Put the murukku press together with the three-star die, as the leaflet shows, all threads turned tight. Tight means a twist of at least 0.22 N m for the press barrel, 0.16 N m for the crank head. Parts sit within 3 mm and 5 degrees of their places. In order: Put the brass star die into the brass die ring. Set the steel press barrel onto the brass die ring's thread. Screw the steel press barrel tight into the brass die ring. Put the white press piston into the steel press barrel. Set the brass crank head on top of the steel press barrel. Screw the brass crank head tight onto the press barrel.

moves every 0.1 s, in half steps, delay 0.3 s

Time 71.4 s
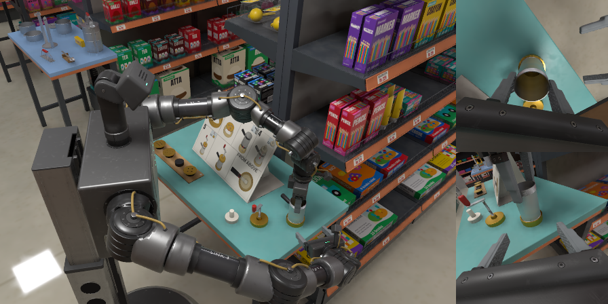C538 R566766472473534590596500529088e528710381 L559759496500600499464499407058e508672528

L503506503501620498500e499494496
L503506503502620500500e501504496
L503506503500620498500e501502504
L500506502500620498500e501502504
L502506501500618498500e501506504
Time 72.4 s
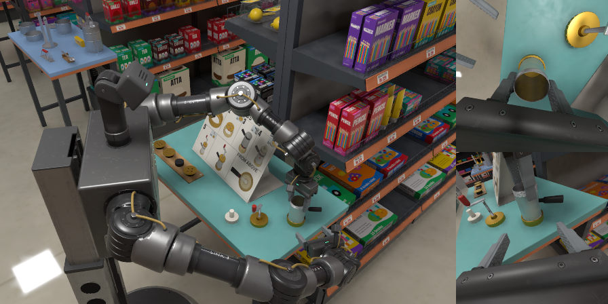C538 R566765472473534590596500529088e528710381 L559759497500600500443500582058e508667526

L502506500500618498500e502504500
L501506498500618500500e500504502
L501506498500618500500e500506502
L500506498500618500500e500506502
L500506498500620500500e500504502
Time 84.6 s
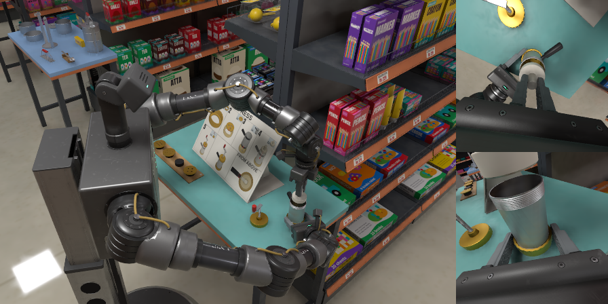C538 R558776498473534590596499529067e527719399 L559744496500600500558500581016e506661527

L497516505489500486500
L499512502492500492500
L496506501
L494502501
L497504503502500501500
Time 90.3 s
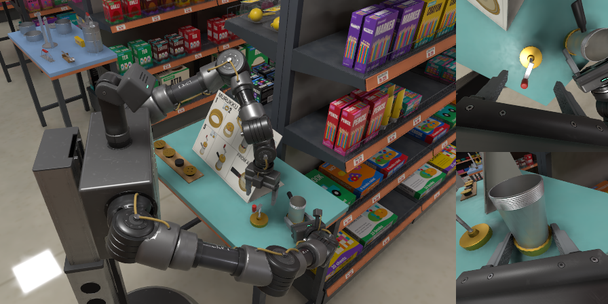C538 R558776498472534590596500529067e527719399 L524748495500600500586499450086e500647543

hold
L500502500
L500516500
L500536500
L500560500
L502576500e520548489
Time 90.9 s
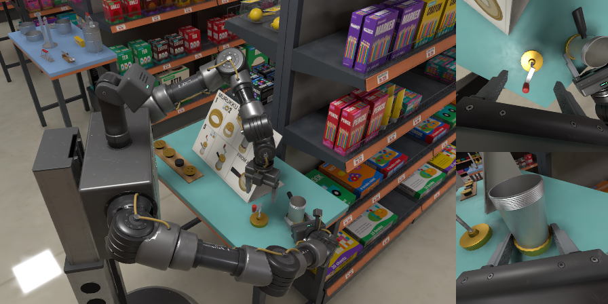C538 R558776498472534590596500529067e527719399 L525749496500600500586500450086e500648544

L500584500
L500582500
L500574500
L500560500
L500542500
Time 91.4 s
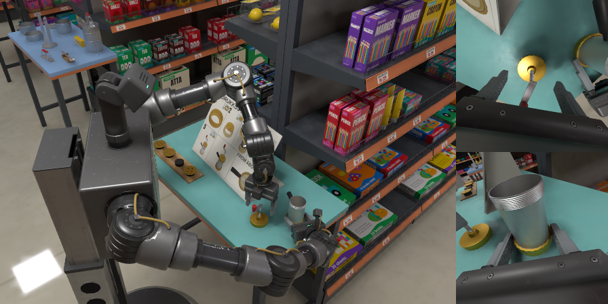C538 R558776498472534590596500529067e527719399 L525766496500600500586500450086e504658542

L500530500
L500514500
hold
hold
hold
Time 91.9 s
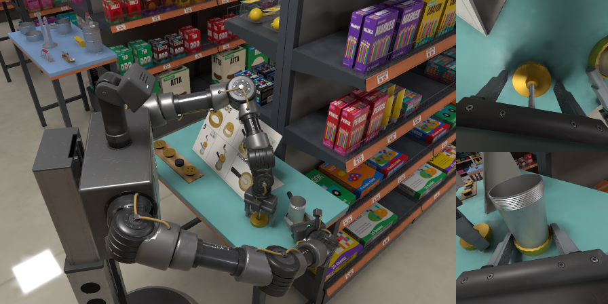C538 R558776498472534590596500529067e527719399 L525779496500600500586500450086e507670540

L500500500500500500470
hold
hold
hold
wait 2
L500498500
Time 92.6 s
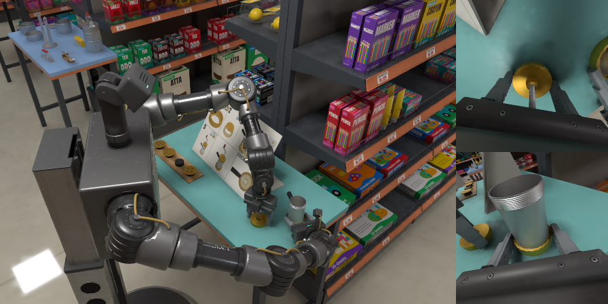C538 R558776498472534590596500529067e527719399 L525779496500600500586500450068e507670541

L500482500
L502462500500494500500
L506440501500466500500
L513428501500436500500
L518430500500414500500
L520442499500402500500
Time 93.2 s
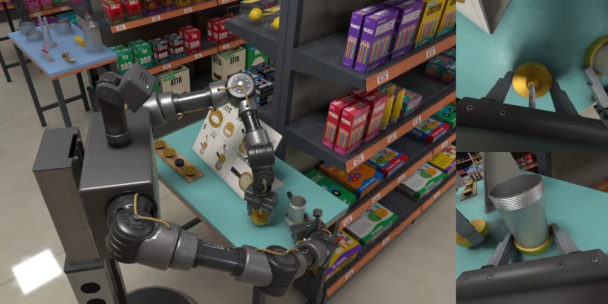C538 R558776498472534590596500530067e527719399 L525772496500600500591500459068e506665542

L520454499498398500500e496486507
L521458501500398500500
L521462501500398500500
L520466499500398500500
L520470499500398500500
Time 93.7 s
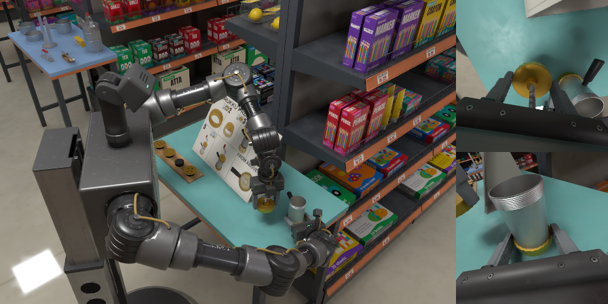C538 R558776498472534590596500530067e527719400 L530757496500600500590500543068e504660545

L521474501500398500500e500498498
L521478501500398500500e498490492
L520482499500398500500e498488490
L520486499500400500500e499488486
L520490499500400500500e500494490
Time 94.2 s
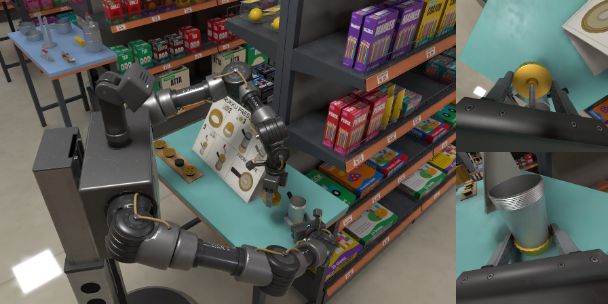C538 R558776498472534590596500530067e527719399 L536750496500600500518500598068e504659545

L520494499500400500500e502500489
L520498499500398500500e504506489
L521500501500398500500e504506489
L521500501500398500500e501500487
L521498501500398500500e502502489
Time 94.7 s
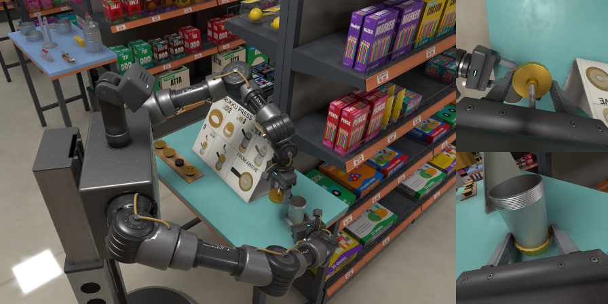C538 R558776498472534590596500529067e527719399 L541748496500600500433500574068e504659542

L522496499500398498500e503500485
L520498499500398500500e503502485
L520498499500398500500e503504485
L521500501500400500500e503506485
L521500501500400500500e503504485
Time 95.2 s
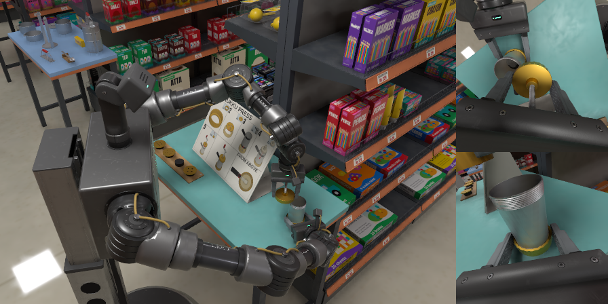C538 R558776498472534590596500530067e527719399 L547747496500600500401500489068e505659538

L518498500500398500500e502502483
L518498500500398500500e502504483
L520498499500398500500e502506483
L521498501500398500500e504512483
L521498501500400500500e505516485
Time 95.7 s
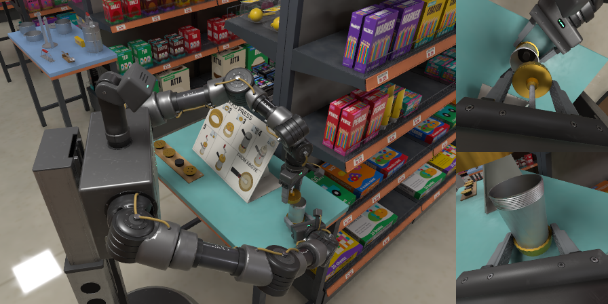C538 R558776498472534590596500529067e527719399 L552748496500600500450500414068e506661534

L520500499500402500500e505522485
L516498500500418500500e503518487
L510502500500438500500e502514491
L506508501500466498500
L502516500
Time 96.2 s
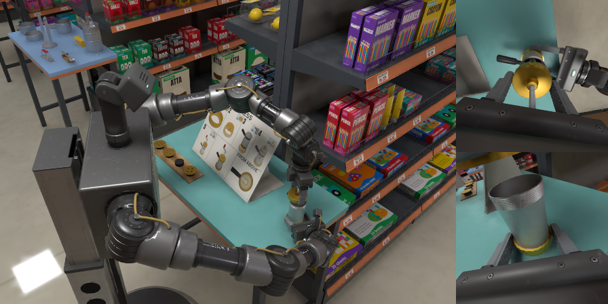C538 R558776498472534590596500529067e527719399 L557748497500600500535500406068e507665529

L500516500
L500510500
hold
L500500500
hold
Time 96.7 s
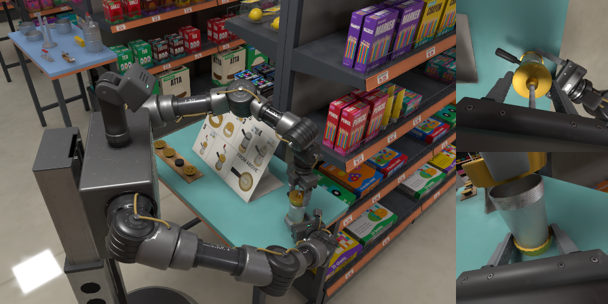C538 R558776498472534590596500529067e527719399 L558751496501600500549499413068e508668529

hold
L500502500508500506500
L500506500515500511500
L501508496517500510500
L501508496514500505500
L499504502e496498476
L496502507e499488506
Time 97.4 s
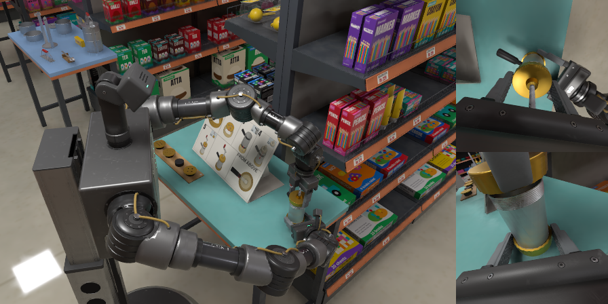C538 R558776498472534590596500530067e527719399 L558752497496600506548507413068e507671517

L496500509
L499500504498500500500
L499502502494498499500
L499504502491498496500
L499504502488500493500
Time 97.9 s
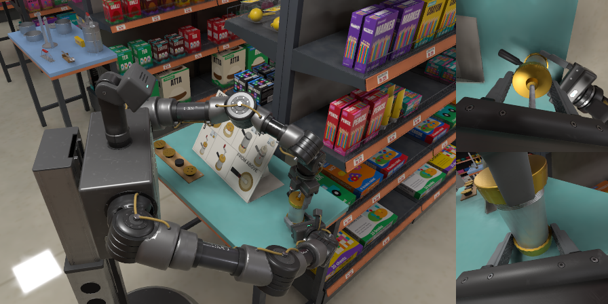C538 R558776498472534590596500530067e527719399 L558753497495599510548511413068e507670516

L500502500486500493500
L500500500491500496500
hold
hold
L500504498
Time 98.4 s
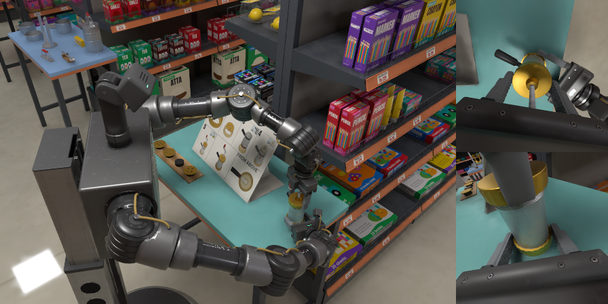C538 R558776498472534590596500530067e527719399 L558754497499600500549501413068e508670529

L500508498500508500500
L502508500500550500500
L500504500500594500500
L500504500500616500500
L500504500500620500500
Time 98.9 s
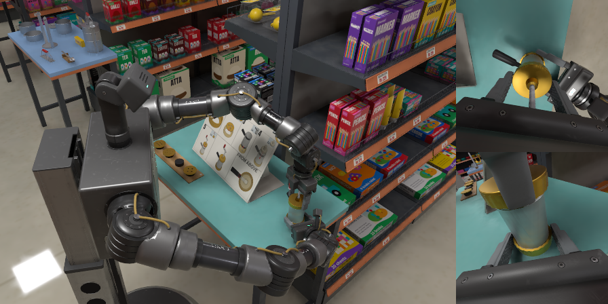C538 R558776498472534590596500530067e527719399 L558755497500600500547500412068e508670529

L500504500500622500500
L500504500500624500500
L500504498500624500500e498490492
L500504498500622500500e500500498
L500504498500620500500e501504498
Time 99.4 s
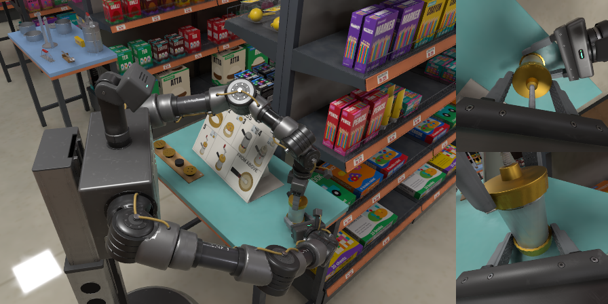C538 R558776498472534590596500529067e527719400 L558755497500600500443500418068e507664527

L500504498500622500500e500500500
L500504498500622500500e500502502
L500504498500622500500e502506500
L500504498498622500500e501504504
L500504498498622500500e500502502
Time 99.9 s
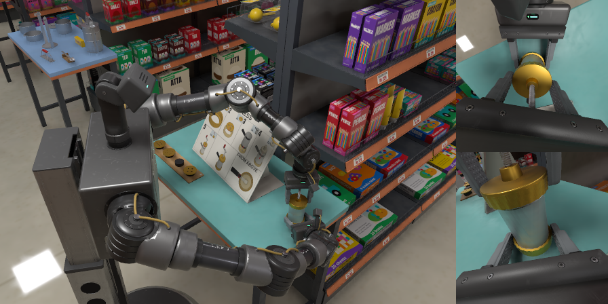C538 R558776498472534590596500529067e527719399 L558755497500600500401500515068e507663527

L498504499500622500500e500500500
L498504499500622500500e500500500
L498504499500620500500e500502502
L498504499500622500500e500502502
L498504499500622502500e500502498
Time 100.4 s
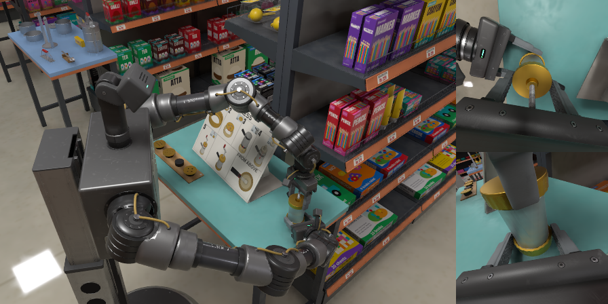C538 R558776498472534590596500529067e527719399 L558755497500600500469500595068e507663527

L498504500500622502500e501506498
L498504500500620500500e502504500
L498504500500622500500e500502502
L498504500500622500500e500500500
L498504500500622500500e501502498
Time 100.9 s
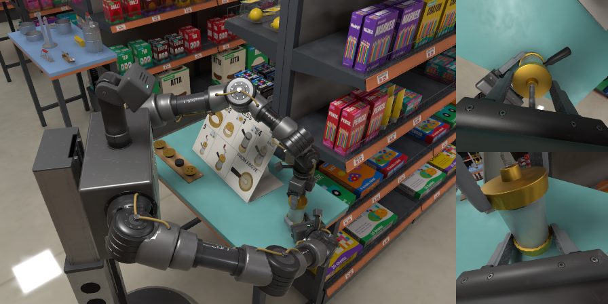C538 R558776498472534590596500530067e527719399 L558755497500600500571500570068e507664527

L500504500500620500500
L500504500500622500500e496486493
L500504500500622500500
L500504500500612500500
L500500500500570500500
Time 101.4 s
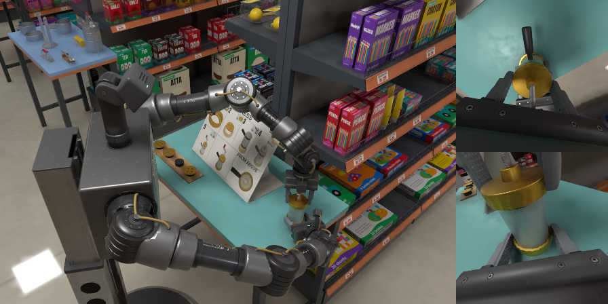C538 R558776498472534590596500530067e527719400 L558756497500600500594500467068e506662526

L500500500500526500532
hold
hold
L500500500500500500500
hold
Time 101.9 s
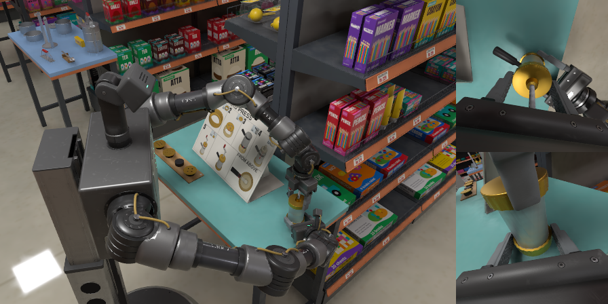C538 R558776498472534590596500529067e527719399 L558756497500600500555500416070e505658524

hold
L500496500500498500500
L500482500500492500500
L500468500500486500500
L500462502500474500500
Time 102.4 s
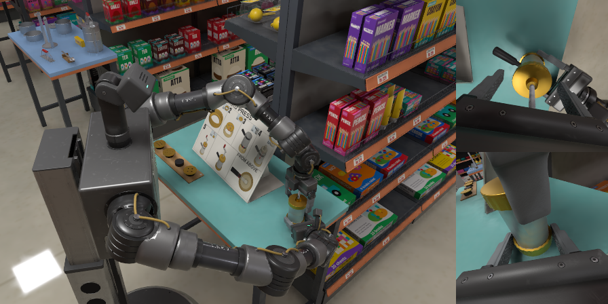C538 R558776498472534590596500530067e527719399 L558755497500600500555500416100e505658524

L500466502500460500500
L502480500500430500500
L502494500500400500500
L500502500500384502500
L500500502500380502500
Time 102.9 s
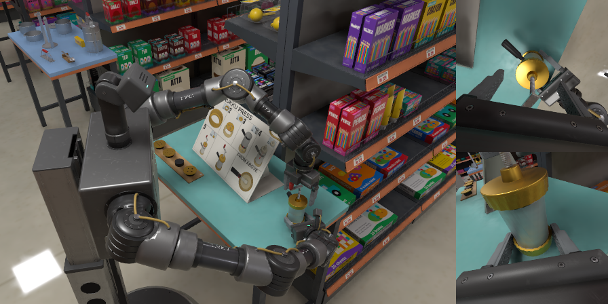C538 R558776498472534590596500530067e527719399 L558747497500600500579500439100e504655525

L500500500500382500500
L500500500500384500500
L498502500500382500500
L500500500502382500500e502508500
L500500500500382502500e499498496
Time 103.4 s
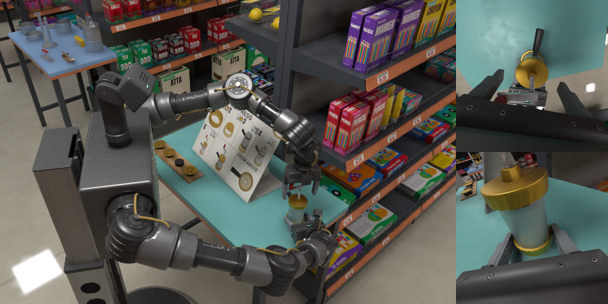C538 R558776498472534590596500530067e527719399 L558747497500600499591500541100e506662528

L500500500500382500500e500496498
L500500500500380500500e500500500
L500500500500382500500e500498500
L500500498500382500500e500500500
L500500500500382500500e501500498
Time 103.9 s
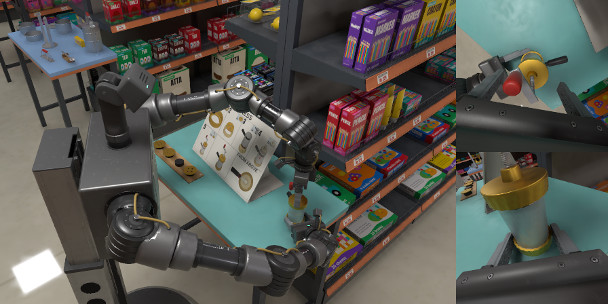C538 R558776498472534590596500530067e527719399 L558748497500600500516500599100e507663528

L500500500500382500500e501502498
L500500500500380500500e501502498
L500500500500382500500e500500500
L500500500500382500500e500498498
L500500500500382500500e500498498
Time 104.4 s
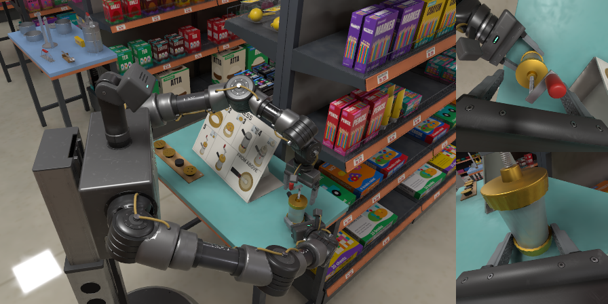C538 R558776498472534590596500530067e527719399 L558748497500600500414500552100e507663528

L500500500500380502500e500502498
L500500500500380500500e501502498
L500500500500382500500e500498500
L500500502500382500500e500500500
L500500500500382500500e500500500
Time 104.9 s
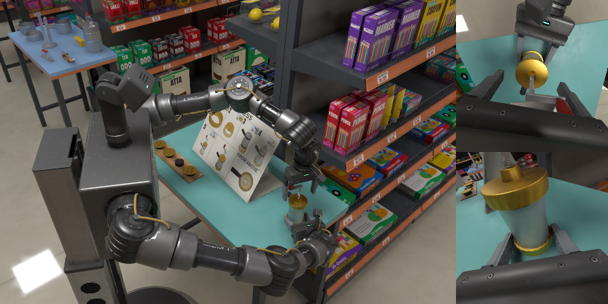C538 R558776498472534590596500530067e527719399 L558748497500600500415500448100e507663528

L500500500500382500500
L500502500500386500500e502506500
L500518502500404500500
L500532500500424500500
L500540500498446500500
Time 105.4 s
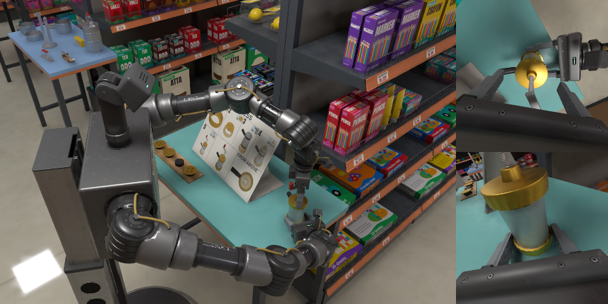C538 R558776498472534590596500530067e527719400 L558747497500600500495500400100e507664528

L500534500500466500500
L500520500500482500500
hold
hold
L500500500500502500460
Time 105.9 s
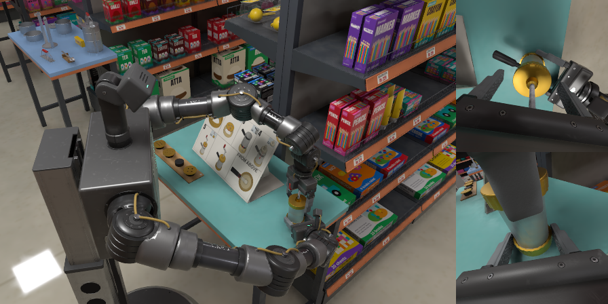C538 R558776498472534590596500530067e527719399 L558756497500600500549500413100e508672529

L500500500500502500460
L500500500500500500460
L500500500500500500473
hold
hold
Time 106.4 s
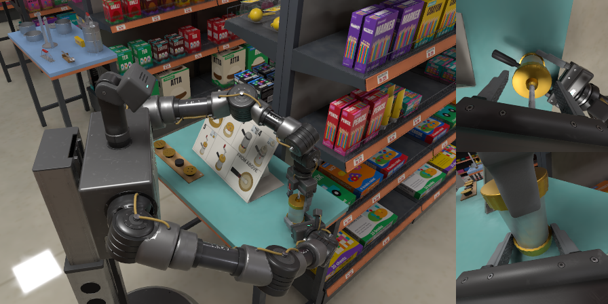C538 R558776498472534590596500530067e527719399 L558756497500600500549500413069e508672529

L500500500500508500500
L500500500500550500500
L500500500500594500500e496474493
L500500500500616500500
L500500500500620500500
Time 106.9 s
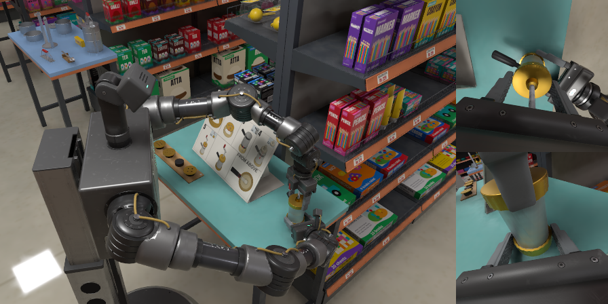C538 R558776498472534590596500530067e527719399 L558756497500600500535500406068e508671529

L500500500500620500500
L500500500500622500500
L500500500500622500500e497488497
L500500498500620500500e500498498
L500500498500622500500e500500500
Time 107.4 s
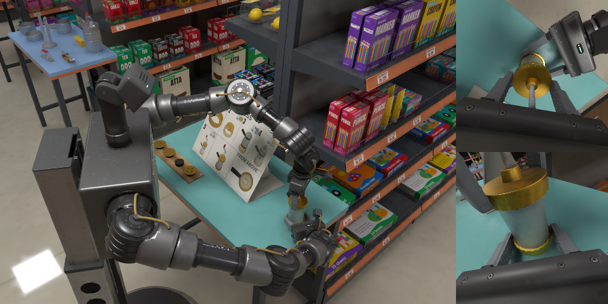C538 R558776498472534590596500530067e527719399 L558756497500600500442500418068e507665527

L500500498498620500500e500498500
L500500498498620500500e500498500
L500500498500622500500e500498498
L500500498500622500500e500502500
L500500498500622500500e500502500
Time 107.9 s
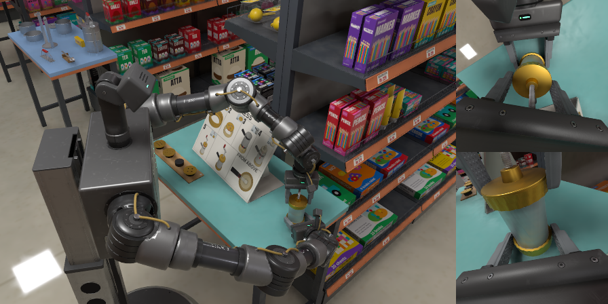C538 R558776498472534590596500530067e527719399 L558756497500600500403500526068e507663527

L500500498500620500500e500502500
L500500498500620500500e500500500
L498500499500620500500e500500502
L498500500500620500500e500500502
L498500500500620500500e500500500
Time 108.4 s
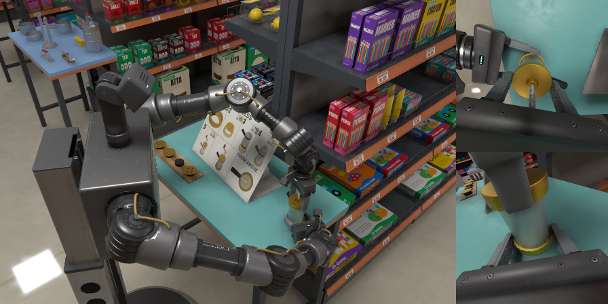C538 R558776498472534590596500530067e527719399 L558756497500600500481500598068e507663527

L500500500500620500500e500500500
L500500500500620500500e500500500
L500500500500622500500e500502502
L500500500500622500500e500500500
L500500500500620500500e500498498
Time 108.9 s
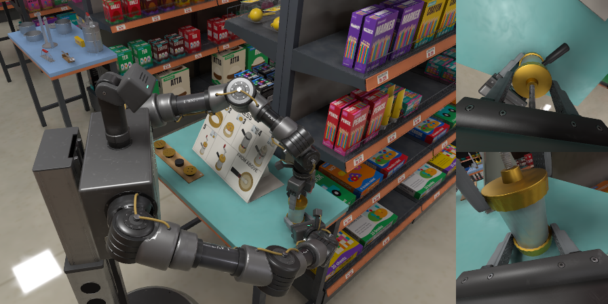C538 R558776498472534590595500530067e527719399 L558756497500600500572500570068e507663527

L500500500500620500500e500498498
L500500500500622500500
L500500500500620500500
L500500500500614500500
L500500500500572500500
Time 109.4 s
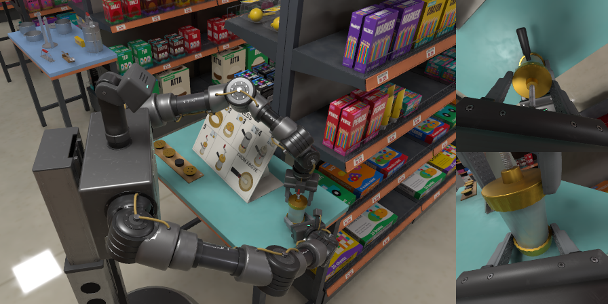C538 R558776498472534590596500530067e527719399 L558756497500600500590500456068e506662526

L500500500500526500532
L500500500500504500500
hold
hold
hold
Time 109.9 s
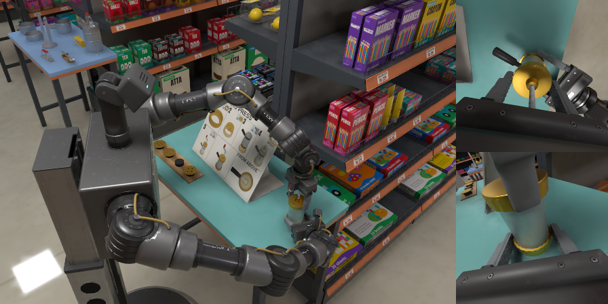C538 R558776498472534590596500530067e527719399 L558756497500600500554500416072e505659524

hold
L500498500500498500500
L500484500500490500500
L500468500500480500500
L500462500500466500500
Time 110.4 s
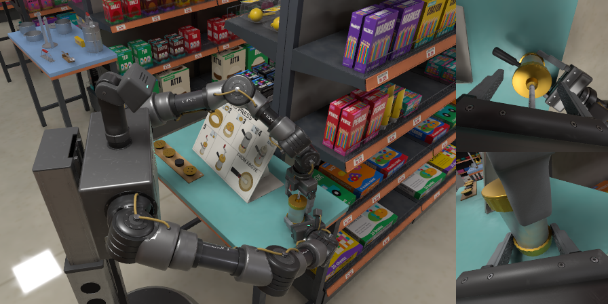C538 R558776498472534590596500530067e527719399 L558756497500600500555500416100e505659524

L500466502500450500500
L502478500500422500500
L502492500500398500500
L500500500500386502500
L500502500500382500500
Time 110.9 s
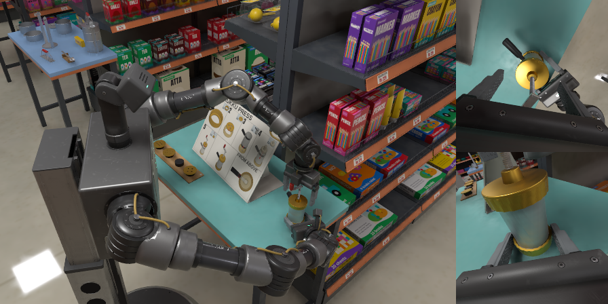C538 R558776498472534590596500530067e527719399 L558748497500600500584500445100e504656526

L500502500500384500500
L500500502500384500500
L500500502500384500500e505516503
L500500500500384500500e502506500
L500500498500382500500e500500500
